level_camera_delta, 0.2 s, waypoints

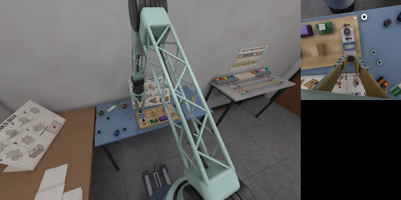R -97 773 720, 0 100 0, -100 0 -5, 26. Base. Camera 826, 0 66 75, 100 0 0

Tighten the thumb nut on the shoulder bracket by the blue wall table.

R500500500500500500475 B500500500
